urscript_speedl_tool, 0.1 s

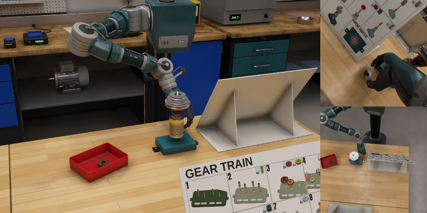R 94 678 1363, 0 100 -2, 66 -1 -75, 45, tips 15 17 124, 24 77 126, 6 77 125, -10 40 66, -21 39 60. Base. Camera 1583, 1 41 91, 100 -1 0

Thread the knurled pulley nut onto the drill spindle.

speedl(in_tool([0.013, -0.007, 0.070, 0.00, 0.00, 0.00]), a=5)
rq_move(135)
set_thumb([0.000, 0.000, 0.000])
set_index([0.000, 0.000, 0.000])
set_middle([0.000, 0.000, 0.000])
set_ring([0.000, 0.000, 0.000])
set_little([0.000, 0.000, 0.000])
set_base([0.000, 0.000, 0.00])
